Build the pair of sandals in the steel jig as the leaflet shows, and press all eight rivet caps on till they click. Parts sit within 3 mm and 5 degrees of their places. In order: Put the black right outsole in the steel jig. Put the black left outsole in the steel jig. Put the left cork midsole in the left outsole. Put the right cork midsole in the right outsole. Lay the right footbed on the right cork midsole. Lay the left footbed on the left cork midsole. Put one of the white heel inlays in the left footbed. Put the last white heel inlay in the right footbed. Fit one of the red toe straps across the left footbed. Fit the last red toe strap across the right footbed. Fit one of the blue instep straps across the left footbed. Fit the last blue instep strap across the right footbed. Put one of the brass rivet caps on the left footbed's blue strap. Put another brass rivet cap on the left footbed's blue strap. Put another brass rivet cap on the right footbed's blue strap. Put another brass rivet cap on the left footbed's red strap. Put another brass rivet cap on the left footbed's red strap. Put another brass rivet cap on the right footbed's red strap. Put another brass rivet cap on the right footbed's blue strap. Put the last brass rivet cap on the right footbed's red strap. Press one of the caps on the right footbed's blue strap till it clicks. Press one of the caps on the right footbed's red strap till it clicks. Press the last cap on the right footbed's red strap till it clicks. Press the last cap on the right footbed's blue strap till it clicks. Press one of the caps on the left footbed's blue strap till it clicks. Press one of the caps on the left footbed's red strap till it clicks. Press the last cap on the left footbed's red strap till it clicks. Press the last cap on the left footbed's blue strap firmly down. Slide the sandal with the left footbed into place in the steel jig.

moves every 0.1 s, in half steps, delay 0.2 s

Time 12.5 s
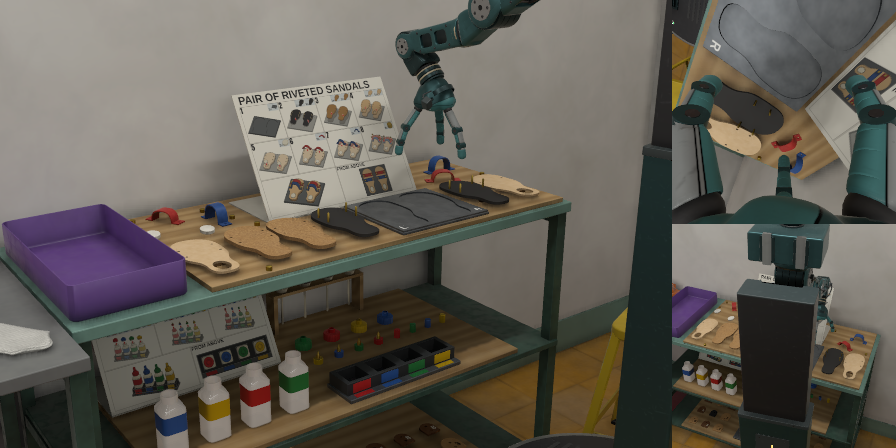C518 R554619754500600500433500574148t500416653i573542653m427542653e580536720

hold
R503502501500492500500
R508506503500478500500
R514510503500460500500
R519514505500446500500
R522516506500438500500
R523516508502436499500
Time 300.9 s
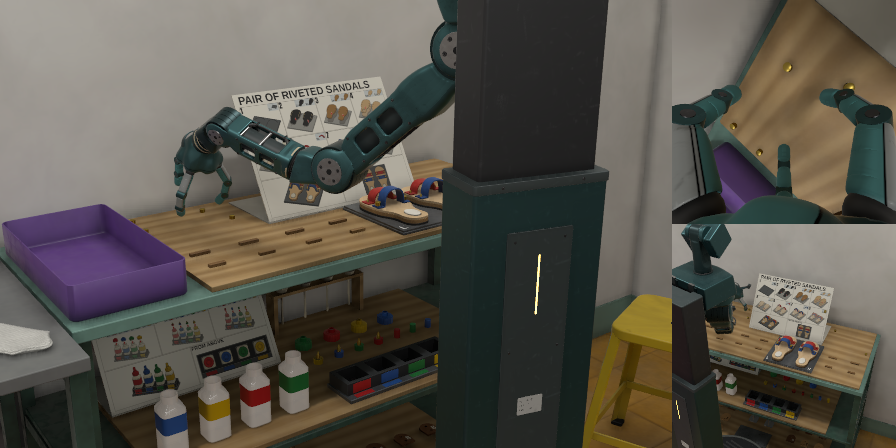C518 R418637725476590537557544431094t500440653i544526653m453527653e500604660

R502530527505506507500t500508499i490494486m510494489
R501520508t500509499i490494488m510494485
R501508502501500502500t500512493i490494493m510494489
Rt500512489i491495497m510494494
Rt500511487i495497499m509495498
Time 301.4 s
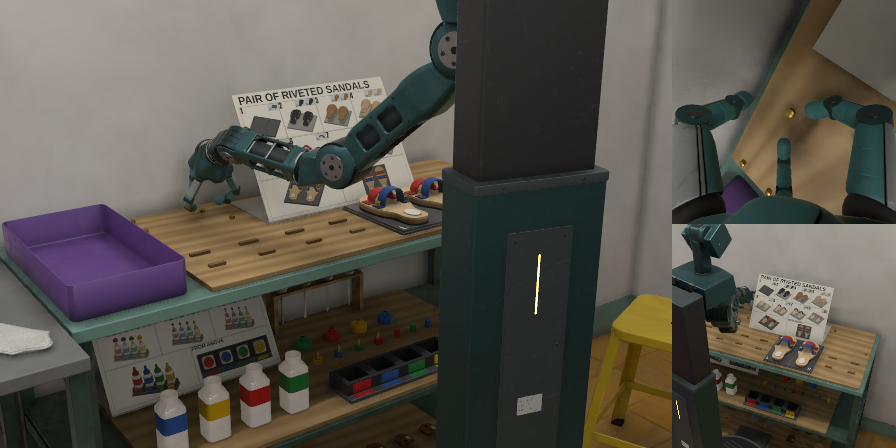C518 R420643736471586543548551429058t500454652i527516638m471517640e501603663

Rt500512491i495497500m505497500
Rt500510495i496497500m504497500
Rt500507498m504498500
Rt500505499
Rt500504500
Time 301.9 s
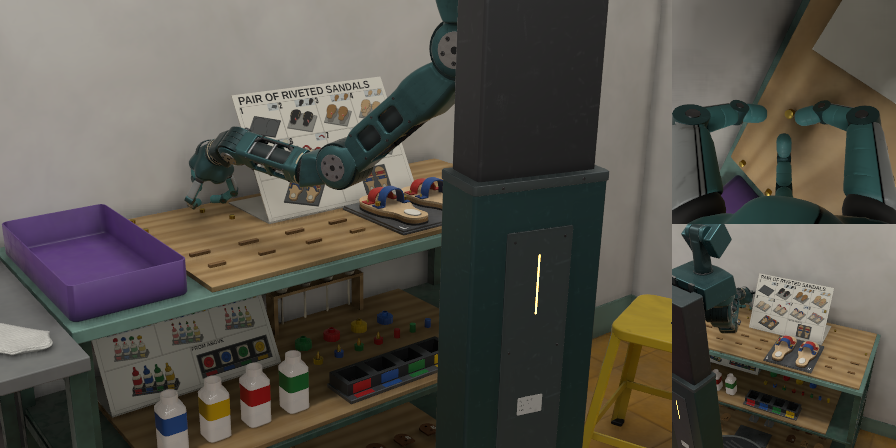C518 R420644736471586543548552429030t500473637i518511637m481511637e501603663

Rt500502499i499499499m501499499
Rt500505498i493496496m507496496
Rt500503500i499500500m500500501
Rt500503499i496498498m504498498
Rt500501501i503502502m497502502
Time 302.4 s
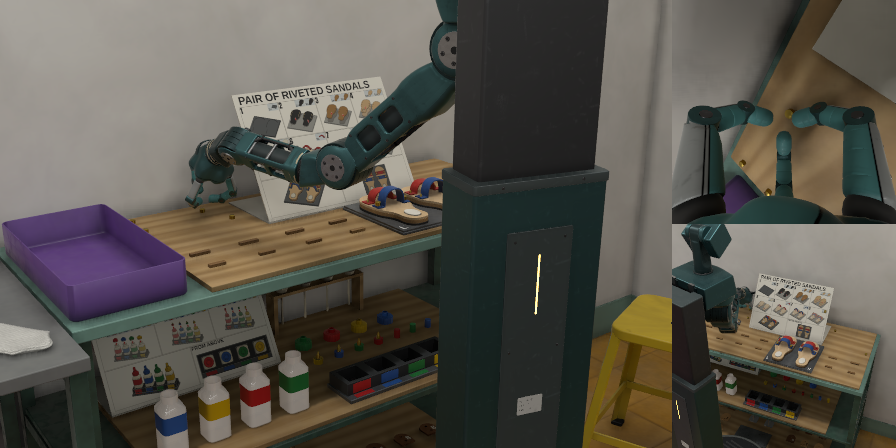C518 R420644736471586543548552429017t500480635i514508634m486508635e501603663

Rt500500501
hold
hold
R495512504
R489524511
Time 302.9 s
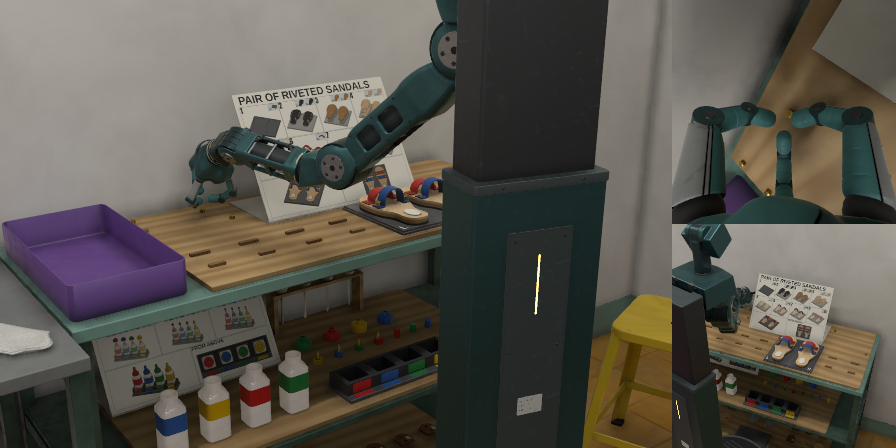C518 R420644736471586543548552429021t500481636i516509636m484509637e501603663

R488526513
R492522512
R497516508
R498510505
hold
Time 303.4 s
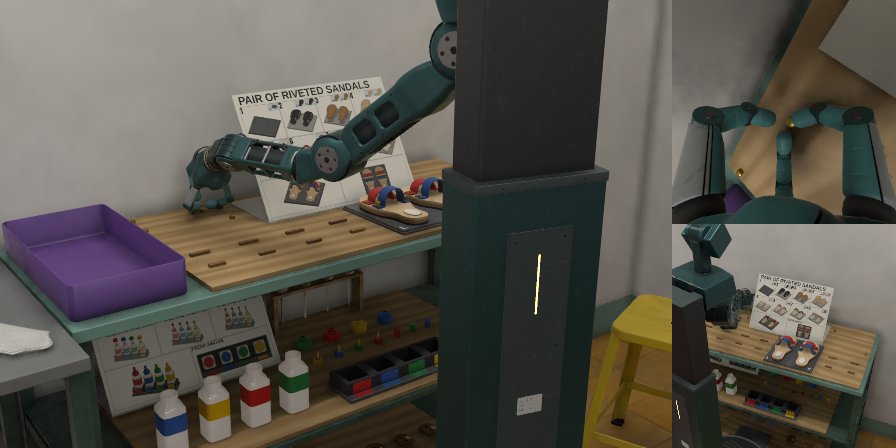C518 R418649738471586542548551429022t500481636i516510636m484510637e498599665

hold
hold
R500502500
hold
R500502500
hold
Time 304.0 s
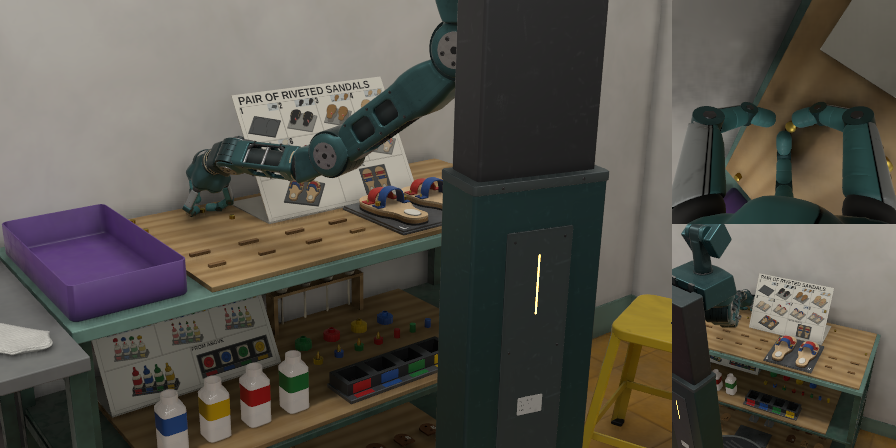C518 R418650739471586543548552429022t500481636i517510636m484509637e497598666

hold
Rt500505500i496498500m504497500
hold
Rt500505500i496498500
Rt500501499i497499498m503498498
Rt500503498i494497496m506497496
Rt500505496i491495493m509495493
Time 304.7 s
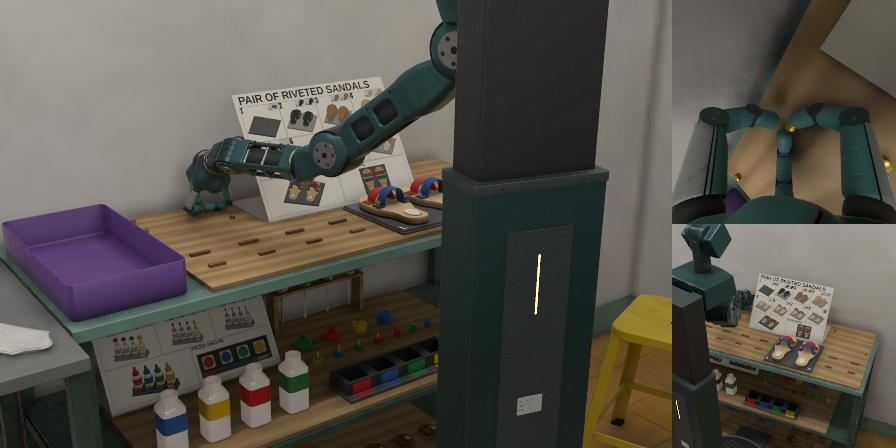C518 R418650738471586542548551429013t500486636i514508637m487508637e497598666

Rt500505496i490494492m510494492
Ri490494493
Rt500501500m509495493
Ri491495493
hold
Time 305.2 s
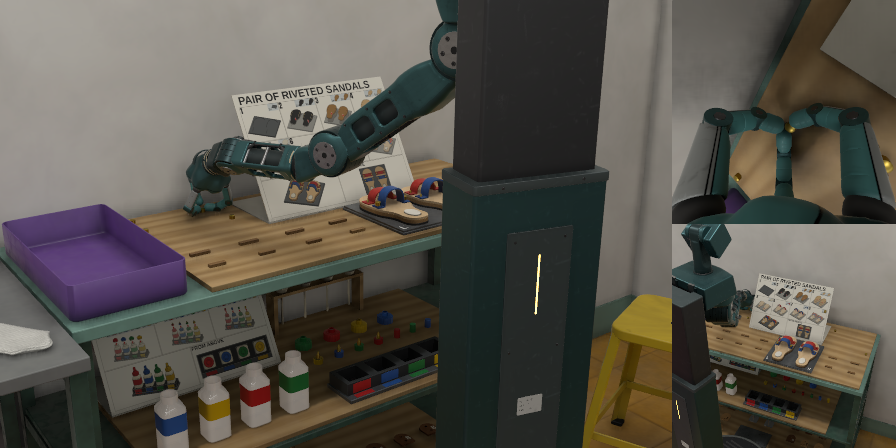C518 R418650738471586543548551429010t500491632i514508636m487507636e497598666

Rt500495504i498499500m501499500
hold
Ri497498500m502499500
hold
hold
R500502500i497498499
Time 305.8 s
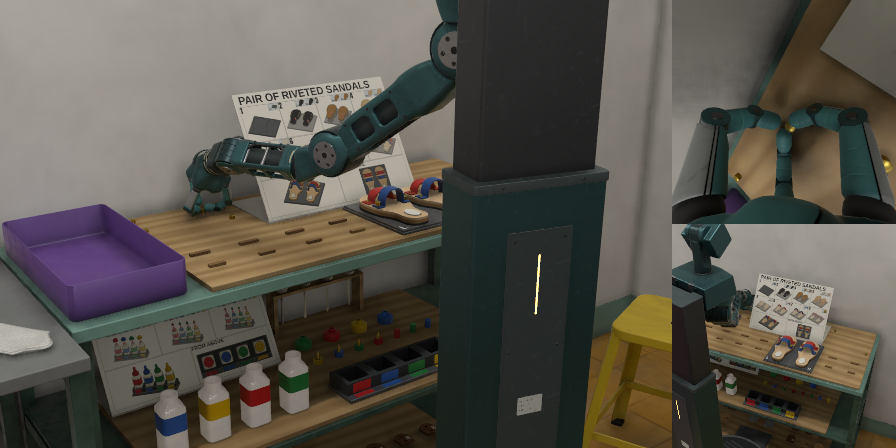C518 R418650738471586543548552429013t500487636i513508637m487508637e497598666

R500490500i496498499m503498499
R500466500
R494436496i496498498
R485414489i496498497m504498498
R477420466m504498497
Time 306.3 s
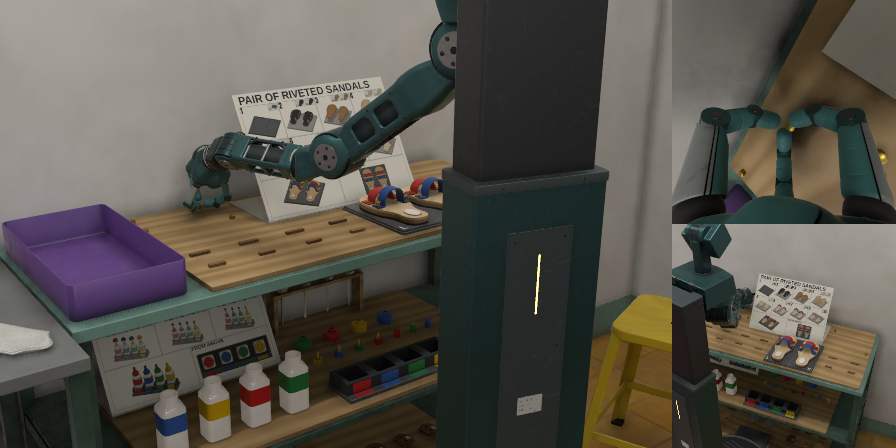C518 R417643738471586543548552429012t500486636i513507638m487508638e498599665

R480452435
R500488411i496498496m505497496
R529498402
R554500404500502500500i495497496
R569500411500504500500
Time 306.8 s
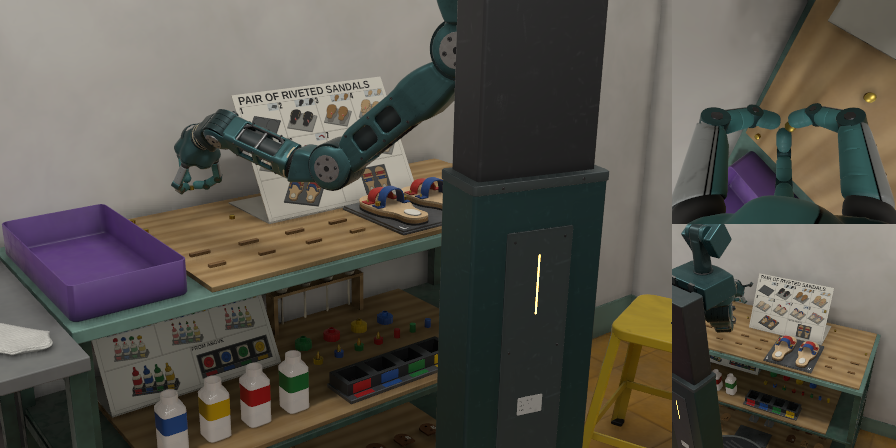C518 R418632718471586543548552429012t500486636i513508637m487507637e500606655

R580500426496510500500m505497496
R592500445493516499500m506497496
R601502467490524497500i494497496
R608502490490532496500
R610500511488536496500i494496495
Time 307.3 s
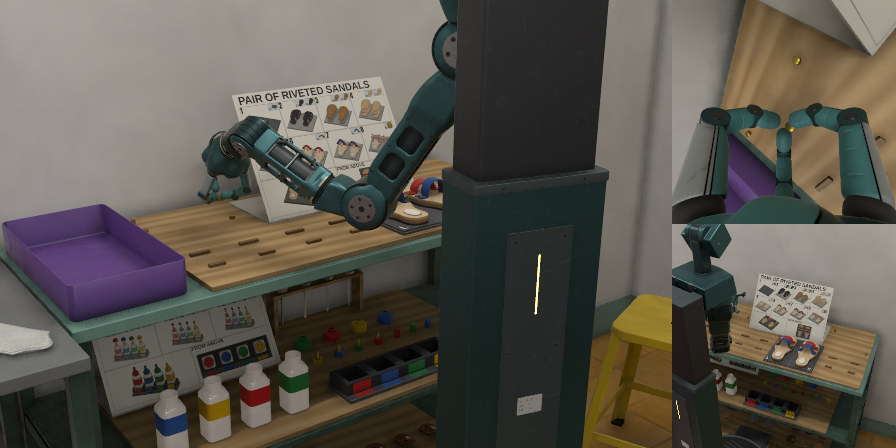C518 R438632703475587542540549423012t500486636i513508637m487507637e515620644

R608498525488538496500m506496496
R605498535490540496500
R600498539491542495500i493496495m507496495
R601500541494542496500
R601500541496542495500
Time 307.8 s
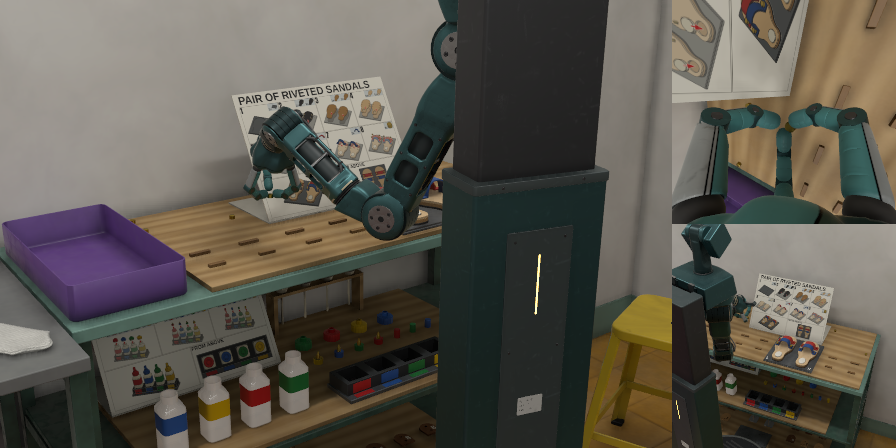C518 R466632709490591539513540409012t500486636i513508637m487507637e522623645

R601498541496542495500
R598496540498542494500i492496494
R598498540498542494500m508495494
R600500539500542494500
R600498537502540495500i492495494
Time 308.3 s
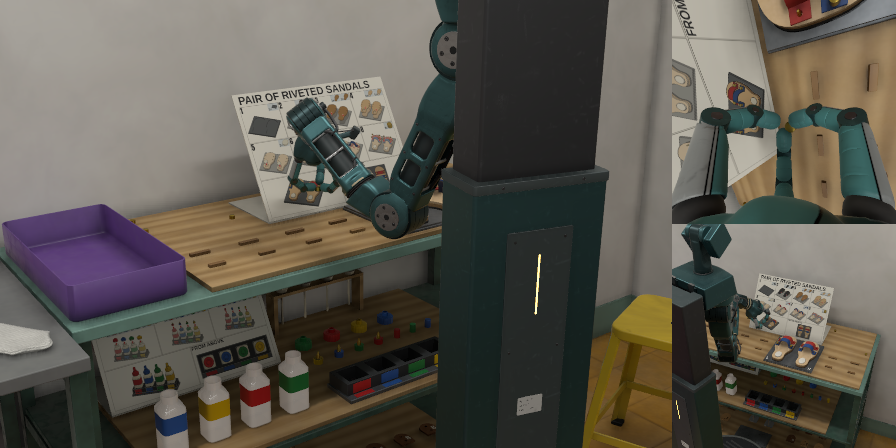C518 R495632720509593536477537410012t500486636i513508637m487507637e527624649

R598498538504540494500
R598498538504540494500i491495494
R598500538506540493500
R600500537508540492500i491495493m509495493
R600498539508540492500
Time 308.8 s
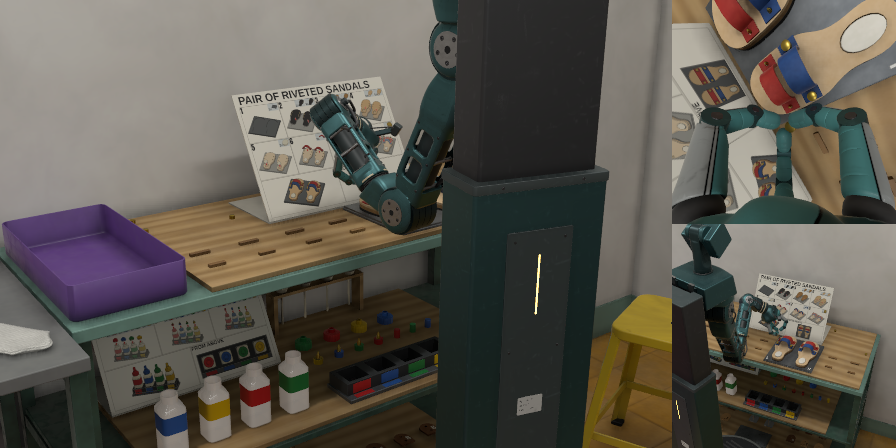C518 R519632728524591533451541423012t500486636i513507637m487507637e531623654

R598498538510538494500
R592498536510536494500i490494493
R577500529510530494500m510494493
R557500522508522494500
R533500512505514496500
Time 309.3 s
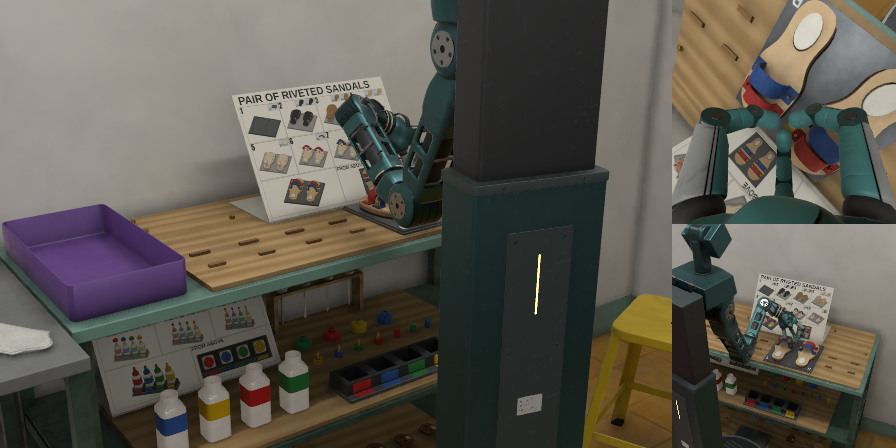C518 R543631737539587530431549446012t500486636i513508637m487507637e536622660

R515498505i489494492
hold
Rm511494492
hold
Rt500488507i493496495m507496495
hold
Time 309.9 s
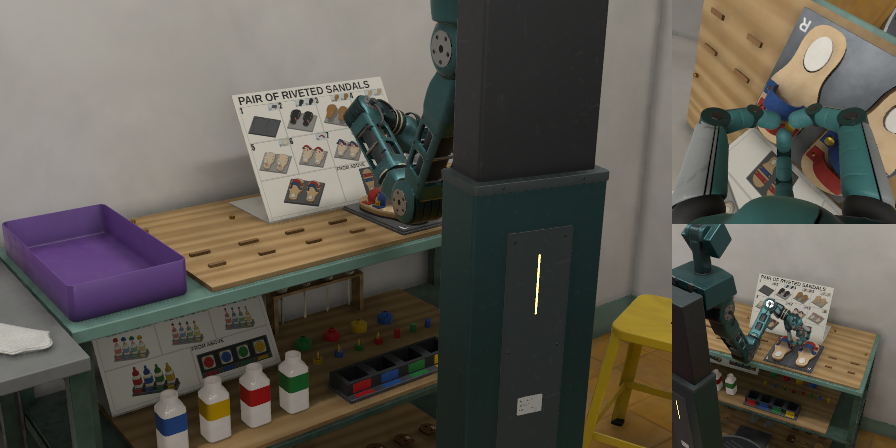C518 R548631739543586529429551452012t500486636i513508637m487507637e537622662

Rt500487507
Rt500486506
Rt500486505
Rt500485504i494497496m505497496
Rt500485503
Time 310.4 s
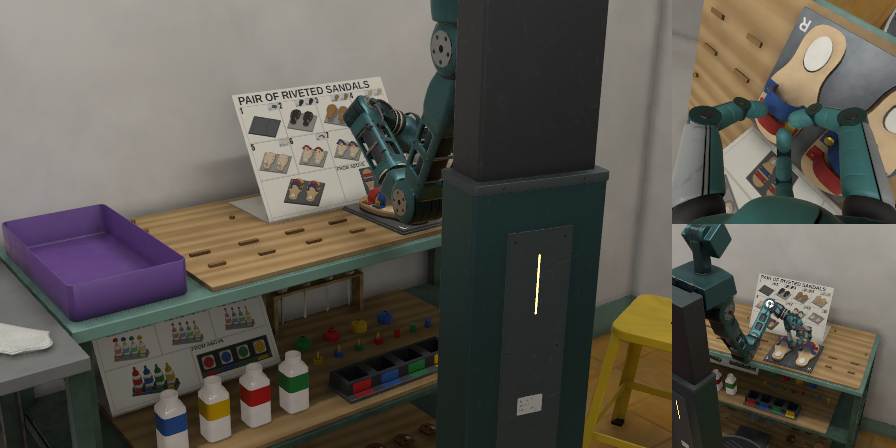C518 R548631739543586529429551452027t500464648i513508637m487507637e537622662

Rt500485503m505497497
hold
hold
Rt500478501
hold
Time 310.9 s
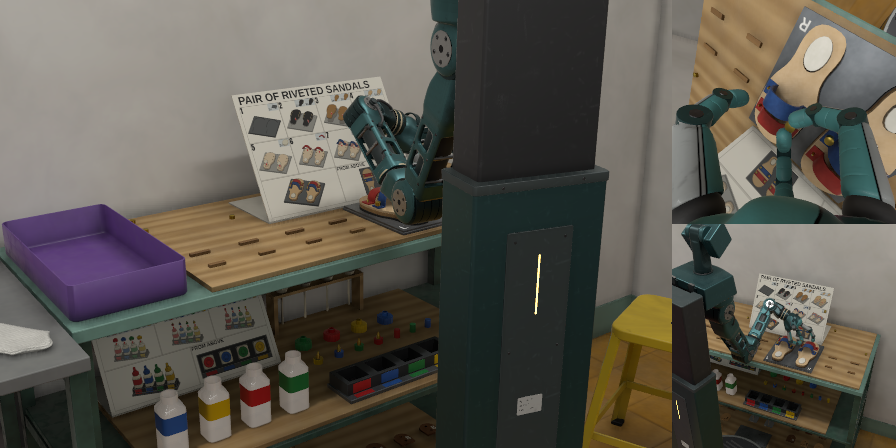C518 R548631739543586529429551452040t500445652i513507637m487508637e537622662

hold
Rt500494499
Rt500495500
Rt500495500
hold
hold
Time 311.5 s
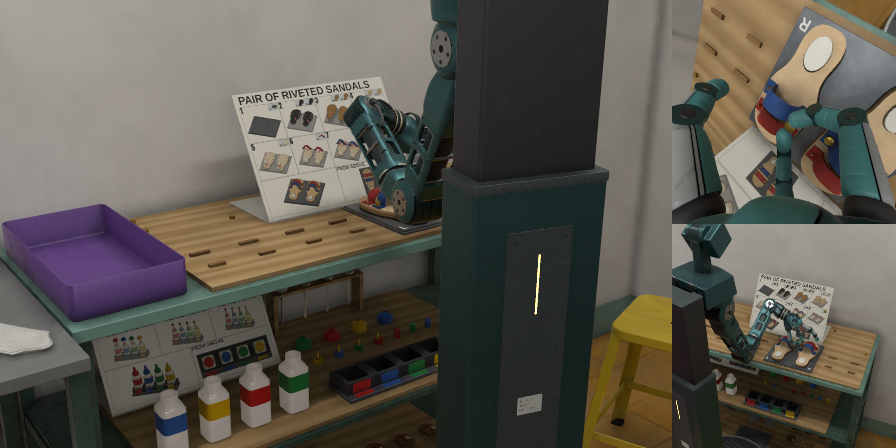C518 R548631739543586529429551452057t500419653i513507637m487508637e537622662

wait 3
R498514501
R498528501
R497536499
R498534501
R500532500
R502528499
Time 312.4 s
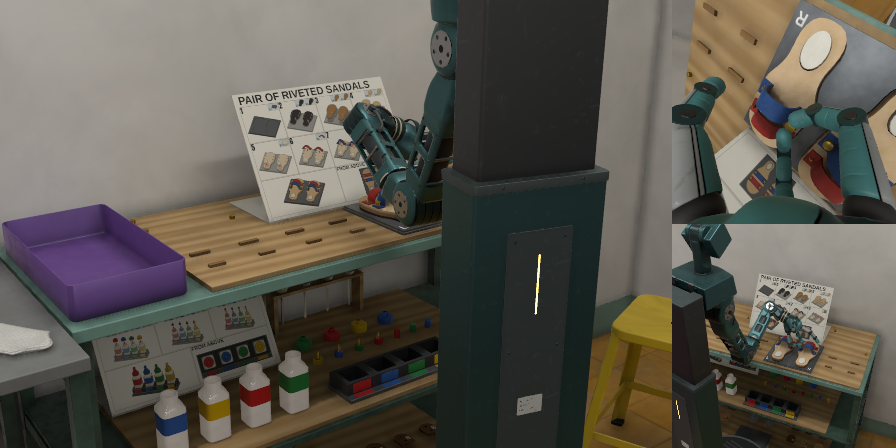C518 R548637739543586529429551452057t500419653i513507637m487508637e538623660

R500520500
R500510500
R500504500
hold
hold
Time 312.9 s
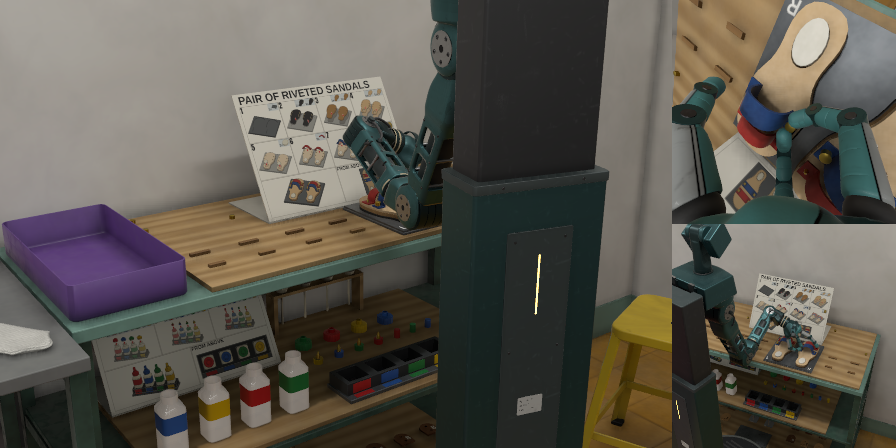C518 R548642739543586529429551452057t500419653i513507637m487508637e538624658

Ri497498498m503498498
hold
hold
hold
hold
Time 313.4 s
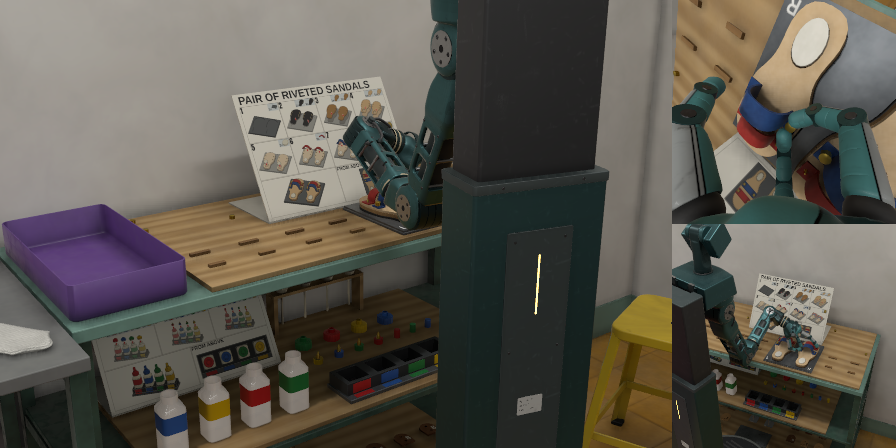C518 R548642739543586529429551452057t500419653i513508637m487508637e538624658

Ri498499499m502499499
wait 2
Ri501501500m499501500
hold
Ri502501501m498501501
Ri502501501m498501501
hold
Ri502501501m498501501
Ri502501501m498501501
Rt500499500i502501501m498501501
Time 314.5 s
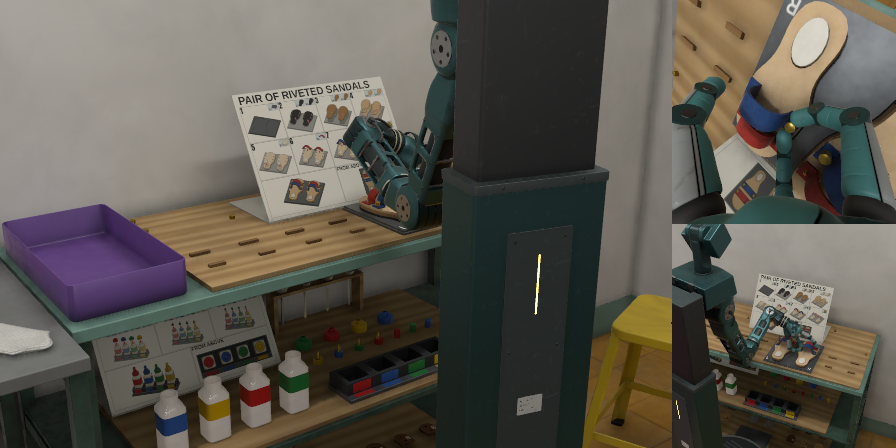C518 R548642739543586529429551452065t500418653i517510639m483510639e538624658

Ri502501501m498501501
Ri502501501m498501501
hold
Rt500499500i502501501m498501501
R500498500t500501500i514508506m486508506
R500488500i514508506m486508506
R500474500i515508505m485508505
R498460501i515509504m485509504
R498452501t500498500i516509503m484509503
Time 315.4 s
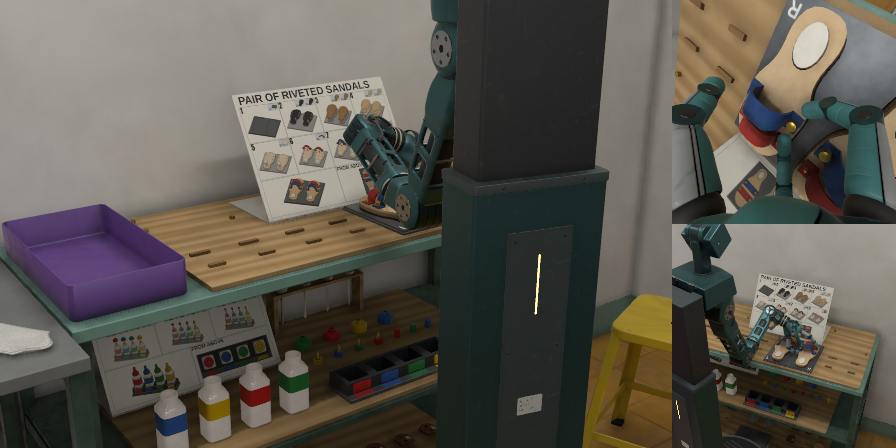C518 R548638739542586529429551452087t500419653i533519645m468518645e538623659

R500468500t500497500i516509502m484509502
Ri516509500m484509500
Ri516509499m484509499
R500500500t500499500i516510498m484509498
R500492500i516509496m485509497
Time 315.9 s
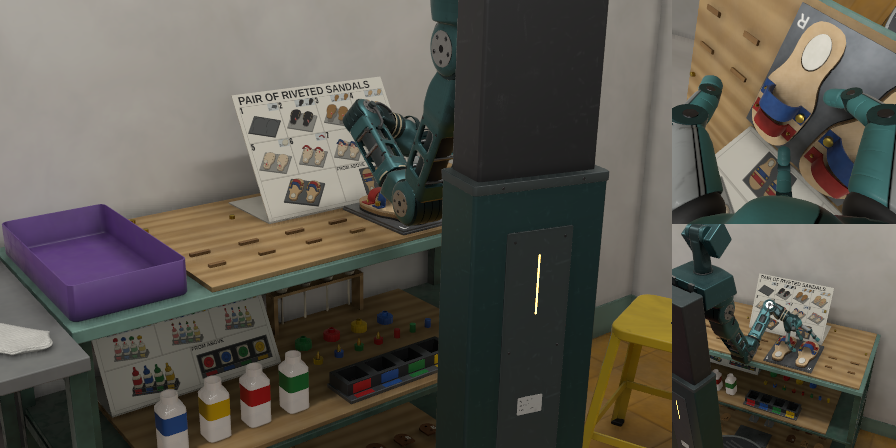C518 R548633739542586529429551452123t500416653i555532648m446531647e537622661

R500484500t500501500i513507497m488507498
R500482500t500502500i510506498m491505499
R500486500t500503500i507504499m493504499
Rt500503500i506503499m493504499
Ri506503499m494504499
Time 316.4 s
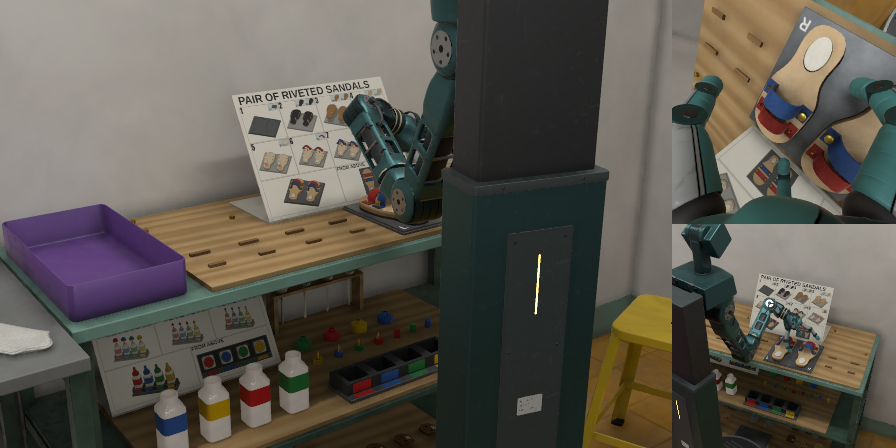C518 R548630739542586529429551452148t500418653i575543644m428542645e536622662

R500500500i506503499m494503499
Ri505503499m494503499
Ri496498504m503498504
R500490500t500505500i475486510m524486509
R500478500t500510500i474485509m526485508
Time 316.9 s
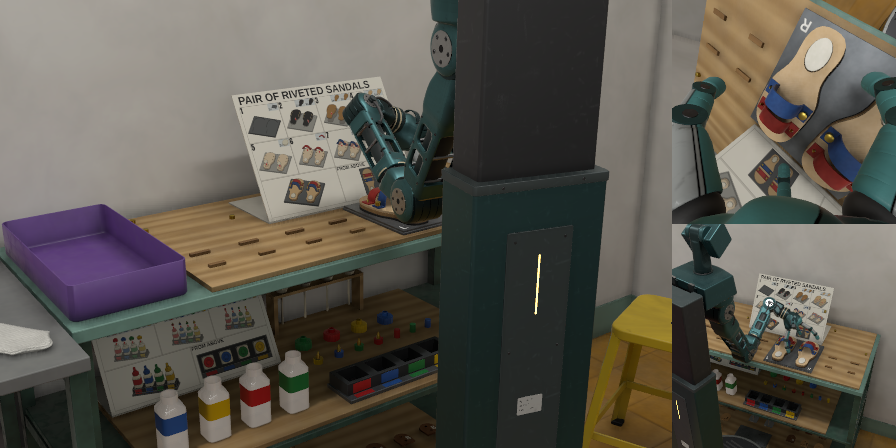C518 R548629739543586529429551452148t500420653i579546645m422545646e536622662

R500480500t500508500i480488505m520489505
R500490500t500505500i487493501m513492501
Ri489494500m511493500
Rt500502500i490494500m510494500
Rt500505499i490494500m511494500
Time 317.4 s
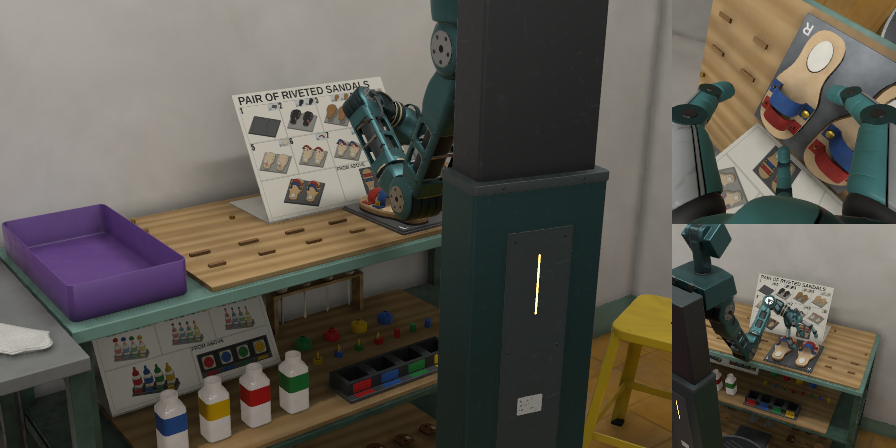C518 R548626739543586529429551452107t500430653i551529652m451529652e536621664

Rt500510499i489494498m511494496
Rt500513500i490494494m510494492 B500500499
Rt500514500i490494489m510494487 B500500494
Rt500512500i489494486m510494488 B500500486
Rt500511500i490494490m510494492 B500500476
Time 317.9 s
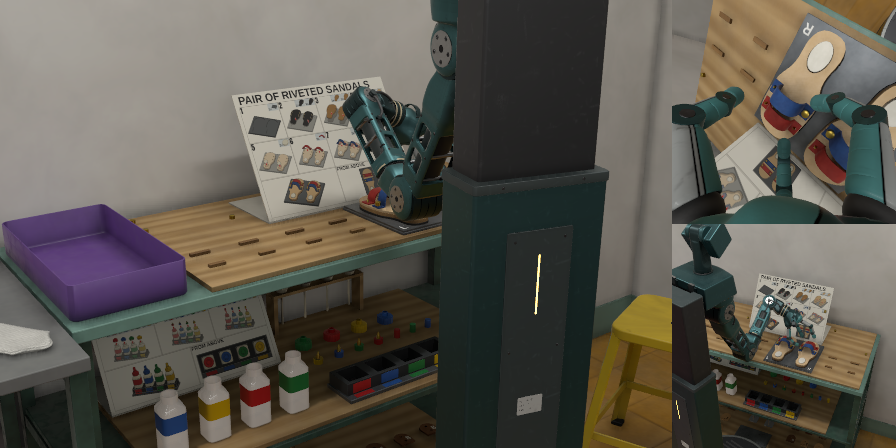C518 R548626739543586529429551452071t500445652i534520646m468519644e536621664

Rt500512493i491495495m509495497 B500500468
R503500501t500512489i491495499m505497499 B500500461
Rt500512486i495497500m504497500 B500500454
Rt500512491i496497500m504498500 B500500447
Rt500510495i497498500m504498500 B500500440
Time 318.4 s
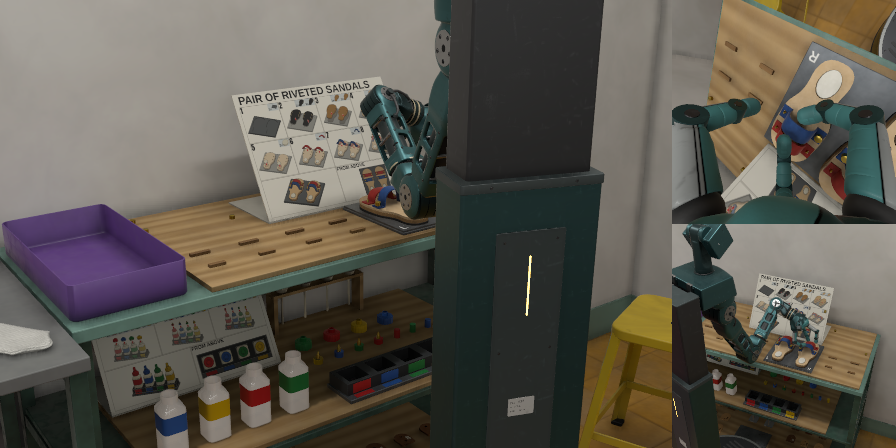C518 R564626739546586523424551461038t500465641i520512637m479512636e543621666

Rt500507499 B500500435
R502500499t500505500 B500500429
Rt500506500 B500500425
Rt500504498i496498498m504498498 B500500420
Rt500501500i499500500m501500500 B500500418
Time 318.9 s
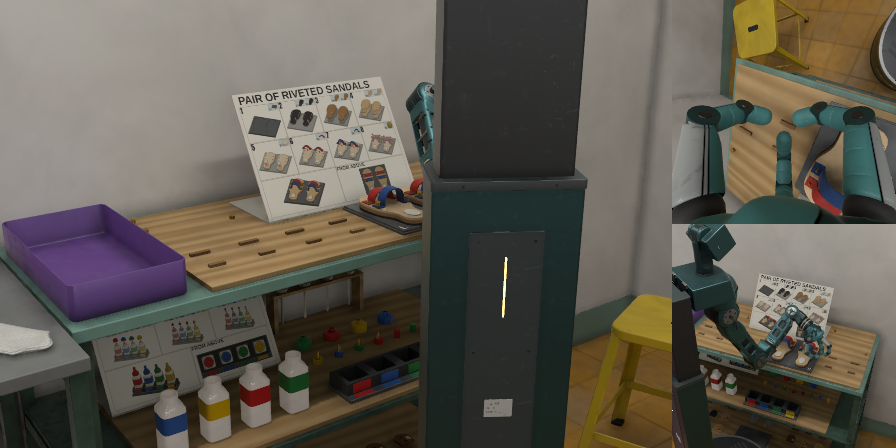C518 R595626735550586512416551480024t500478637i517510637m483510636e557621669

Rt500502499i497498499m503498499 B500500415
Rt500501501i502501501m498501501 B500500414
B500500413
Rm498501501 B500500413
B500500414
